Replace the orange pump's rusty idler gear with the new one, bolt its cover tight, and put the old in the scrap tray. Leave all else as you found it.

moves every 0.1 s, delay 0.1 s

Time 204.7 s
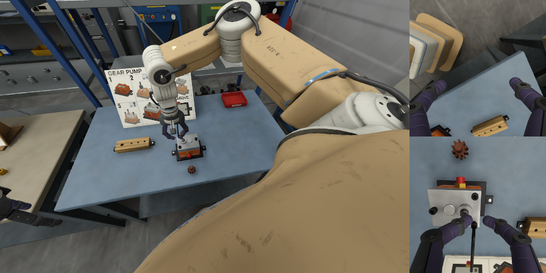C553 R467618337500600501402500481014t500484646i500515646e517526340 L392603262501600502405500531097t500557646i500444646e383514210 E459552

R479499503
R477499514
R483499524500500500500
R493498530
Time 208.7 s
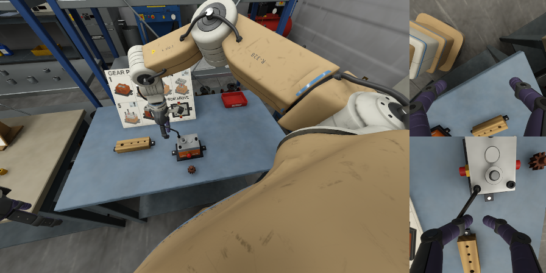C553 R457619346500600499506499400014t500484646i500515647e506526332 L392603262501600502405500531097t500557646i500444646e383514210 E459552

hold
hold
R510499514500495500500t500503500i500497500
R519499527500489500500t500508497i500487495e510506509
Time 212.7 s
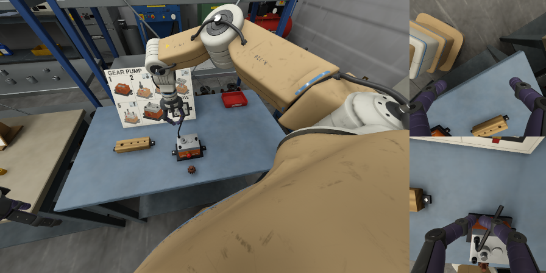C553 R472620361499600500595500531003t500490646i500509646e516528339 L392603262501600502405500531097t500557646i500444646e383514210 E459552

R535498488500507500500
R530499481500521499500
R522498477500529500500i500501501
R516499476499533500500e513501504
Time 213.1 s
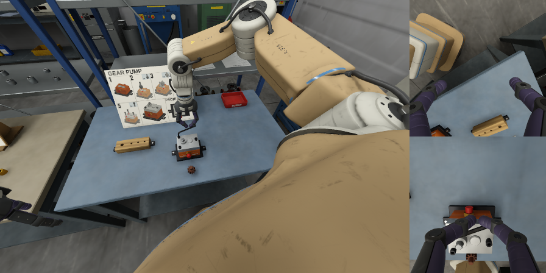C553 R482620354499600501600501505002t500490646i500508646e531527345 L392603262501600502405500531097t500557646i500444646e383514210 E459552

R510499476499531499500i500503501
R506499477499528499500i500504502
R503500479499524500500i500506502
R501500481499521500500i500507503
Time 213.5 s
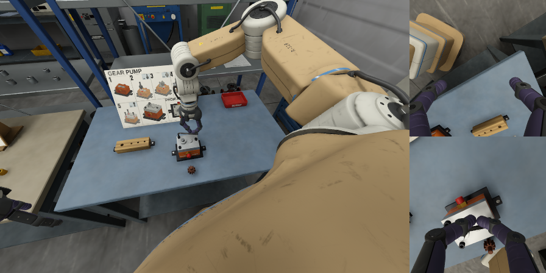C553 R485620346499600501593501462000t500490646i500505645e534527346 L392603261501600502405500531097t500557646i500444646e383514210 E459552

R499500482499518500500i500509503
R498499485499514500500i500510504
R498499489499507500500i500511504
Ri500512504
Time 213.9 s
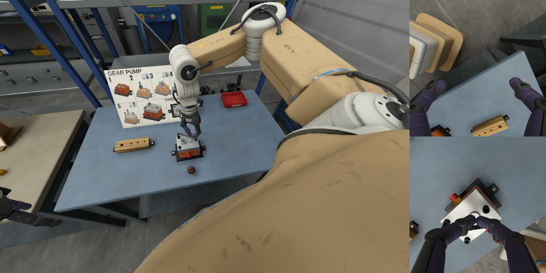C553 R485620341499600501583501444000t500489646i500505645e534528346 L392603261501600502405500531097t500557646i500444646e382514209 E459552

Ri500514505
R499500494i500515505
R499500493499501500500i500516505
R498500492499504500500i500516505
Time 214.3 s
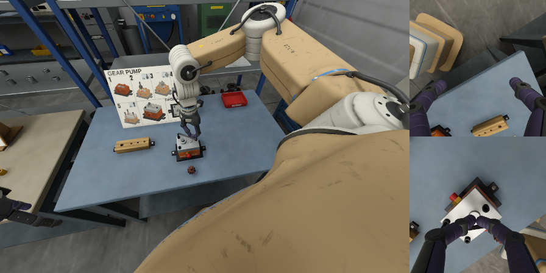C553 R485620341499600501582501443000t500489646i500505645e534528346 L392603261501600502405500531097t500557646i500444646e382514209 E459552

R498500490500507500500i500517505
R497500489500509500500i500517505e491497497
R497500489499510500500i500518505e490494496
R496500489499510500500i500518505e491497497
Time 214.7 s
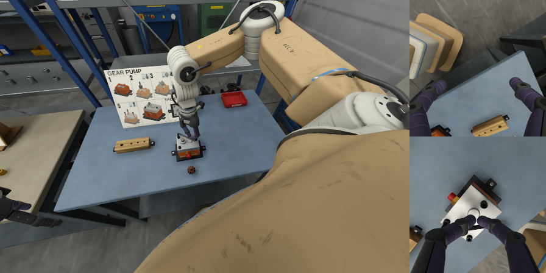C553 R484620339500600501574501432001t500489646i500507645e532526345 L392603261501600502405500531097t500557646i500444646e382514209 E459552

R495500488499510500500i500519505
R495500489499510500500
R495500489499510500500i500519505
R494500489499510500500i500519505
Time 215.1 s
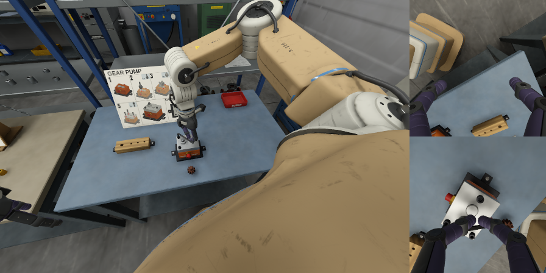C553 R483620337500600501562500422002t500489646i500508646e530527345 L392603261501600502405500531097t500557646i500444646e382514209 E459552

R494500489500509500500i500520506
R494500489500510501500
R493501488499510501500
R492501488499510500500i500520505
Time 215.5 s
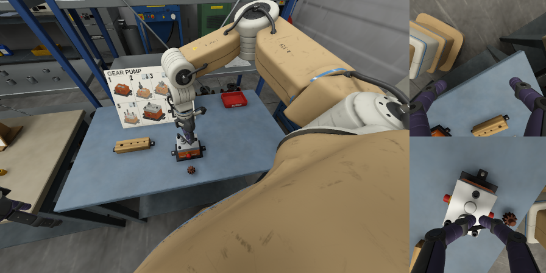C553 R481620335500600501548501412003t500489646i500509647e528527344 L391603261501600502405500531097t500557646i500444646e382514209 E459552

R492500489499510500500
R491500489499510501500
R491501489499510501500e490500496
R490501490500510501500e490497496
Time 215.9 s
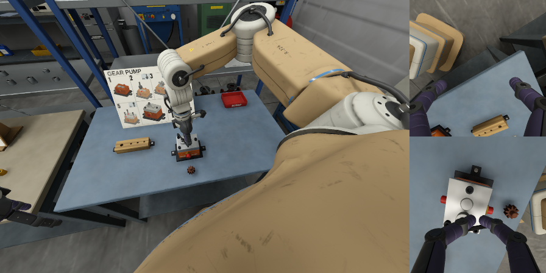C553 R480620333501600501535500407003t500489646i500509647e526527343 L391603261501600502405500531097t500557646i500444646e382514209 E459552

R490500490500510501500e490498496
R489500490499510501500e490500496
R488501491499510501500
R488501491500510501500i500520505
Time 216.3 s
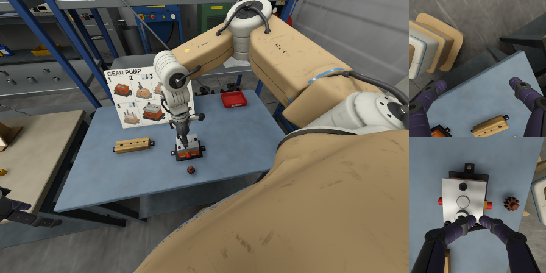C553 R478619332501600501521500402003t500489646i500510647e523526342 L391603261501600502405500531097t500557646i500444646e382514209 E459552

R488501491500510501500
R487501492499510502500
R487501492499510502500
R487501492500510501500
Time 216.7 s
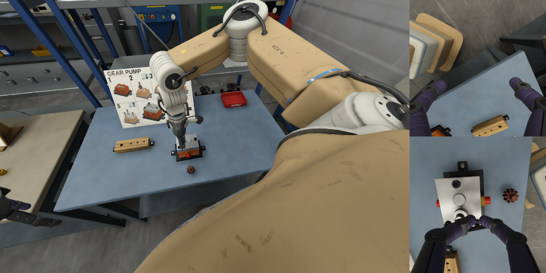C553 R476620331501600500506500400003t500489646i500510647e521527342 L391603262501600502405500531097t500557646i500444646e381514210 E459552

R486501493500511501500
R486501493500510502500
R486501494500509502500e490500495
R486501494500509501500e490497495
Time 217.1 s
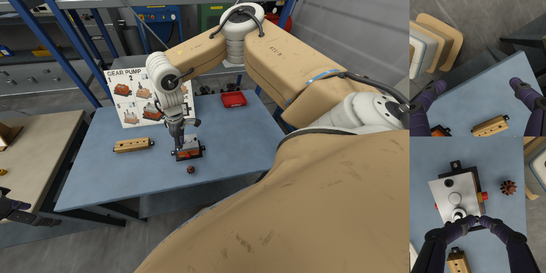C553 R473620330501600500491500400003t500489646i500510647e519527341 L391603262501600502405500531097t500557646i500444646e381515210 E459552

R486501495500508501500e490499495
R485501496500508502500i500521504e492500496
R485501496500509502500
R485501496500509502500
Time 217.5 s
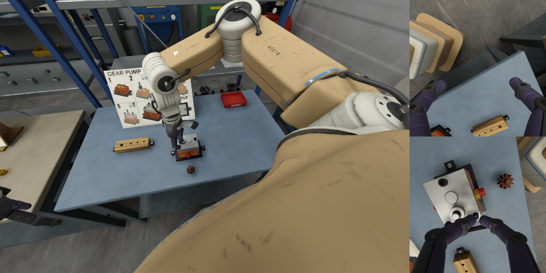C553 R472620330501600500479500402004t500489646i500510646e517526340 L391603262501600502405500531097t500557646i500444646e381515210 E459552

R485501496501508502500i500520505
R485500497501508502500
R485500498500509502500
R484501498500509502500
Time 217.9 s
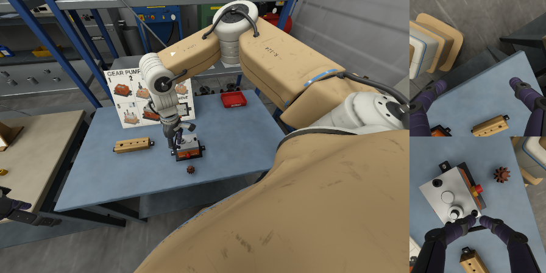C553 R470620330501600500467500405004t500489646i500510646e515527340 L390603262501600502405500531097t500557646i500444646e381515211 E459552

R484501498501509501500
R485500499501509501500
R485501499501509502500
R484501500501509502500
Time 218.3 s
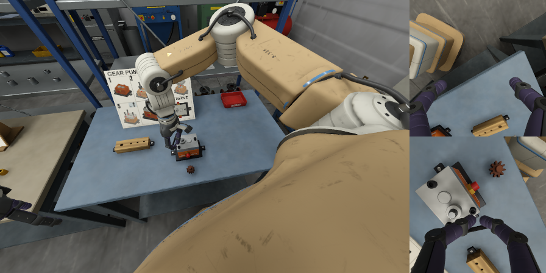C553 R468620330501600500456501410004t500489646i500510646e513528339 L390603262501600502405500531097t500557646i500444646e381515211 E459552

R484501501500509502500i500520506
R484501501500509502500i500519506
R484501501501509502500e492499495
R484501502501509502500e491497494
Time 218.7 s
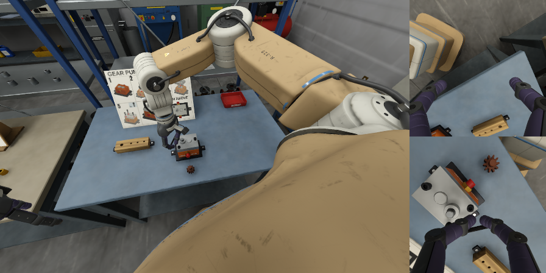C553 R466620330501600499446500416004t500489646i500510647e512528339 L390603262501600502405500531097t500557646i500444646e381515211 E459552

R484501503501509502500e491498494
R484501504501509502500e492501495
R484501505501509502500e492502495
R500500499500497500500i500520505e503500502
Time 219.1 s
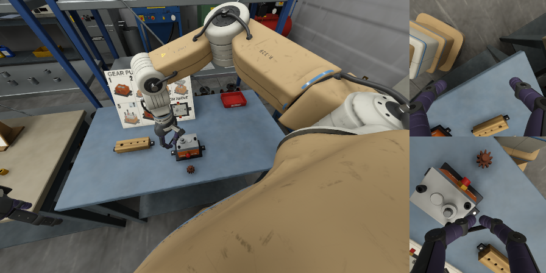C553 R464620330501600499437500423003t500489646i500509647e510527338 L391603262501600502405500531097t500557646i500444646e381515212 E459552

hold
Ri500517503
R497499499i500511501
Ri500509501
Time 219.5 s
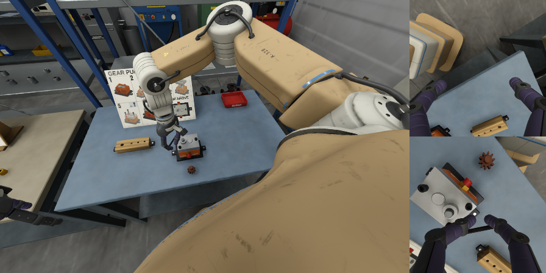C553 R467620329502600499441500419012t500489646i500518650e513527338 L391603262501600502405500531097t500557646i500444646e382515211 E459552

Ri500507501
Ri500505500
Ri500504500
Ri500502500
R501498498t500494500i500509500
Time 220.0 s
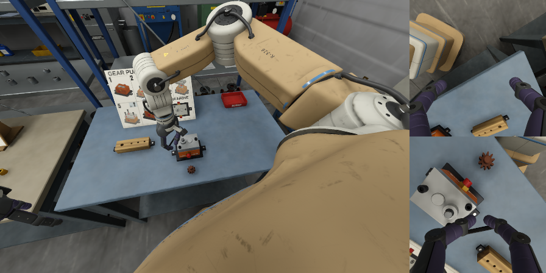C553 R467620329502600499441500419010t500489646i500516648e513527338 L391603262501600502405500531097t500557646i500444646e382514211 E459552

R508496495i500509500
R511493495500493500500
R507489496501477500500i500502499
R503488500501465500500i500494499
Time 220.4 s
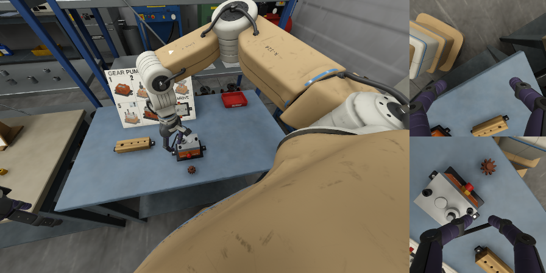C553 R470617328501600500454501411024t500483646i500524648e517525339 L392603262501600502405500531097t500557646i500444646e383514210 E459552

R501490505501460499500i500492499
R500494509502460499500i500493499
R499497511502459499500e496490495
R500499511501459499500e494491494
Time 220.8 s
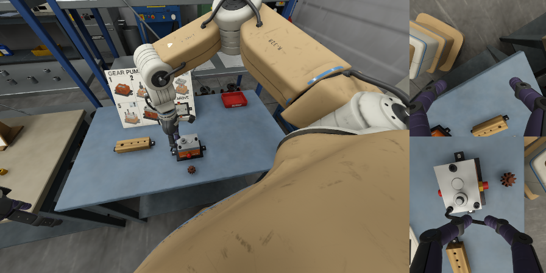C553 R470615332502600503515503401017t500483646i500517647e516520338 L392603262501600502405500531097t500557646i500444646e383514210 E459552

R499499511501459498500
R499499511502459498500
R499499512502459498500
R499499511501459498500
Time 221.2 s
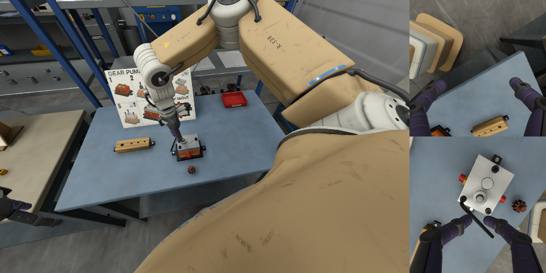C553 R469615338502600506576502435016t500483646i500516647e514517336 L392604262501600502405500531097t500557646i500444646e383514210 E459552

R500499511501459498500e498501499
R500499512502465498500e498504500
R500500513501477498500e498507501
R500500510501489499500e498508502
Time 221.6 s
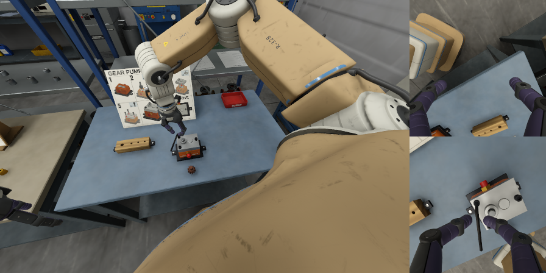C553 R468615343502600508596500472016t500483646i500516647e514517336 L392603262501600502405500531097t500557646i500444646e383514210 E459552

R500499505501495500500
R501499501500499500500
R501499499
hold
